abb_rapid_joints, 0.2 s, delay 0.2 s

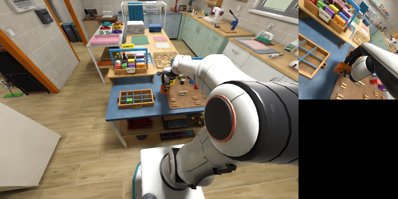R joints 10 -5 121 4 31 -27, 587 -46 166, 2 -1 -100, 100 0 2, 22, tips 21 44 177, 35 86 179, 9 88 178, -15 61 80, -31 59 72. Torso joints 484. Base. Camera 18 148 686, 64 -7 -76, -11 -99 0
MoveAbsJ [9.6,-5.0,121.0,4.5,31.0,-26.5], vmax, fine, tool0;
g_MoveTo 22.4;
Set_thumb [20.8,43.6,176.8];
Set_index [34.5,86.5,178.8];
Set_middle [9.4,88.0,177.9];
Set_ring [-14.7,61.0,79.6];
Set_little [-31.1,59.4,72.4];
Set_torso [483.8];
Set_base [0.0,0.0,0.0];

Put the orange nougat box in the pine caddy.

MoveAbsJ [-4.3,-10.8,126.1,-13.5,31.4,0.5], vmax, fine, tool0;
g_MoveTo 7.7;
Set_thumb [24.2,65.6,170.7];
Set_index [32.3,74.4,174.9];
Set_middle [8.7,79.4,174.2];
Set_ring [-14.7,60.9,79.4];
Set_little [-30.4,59.3,72.5];
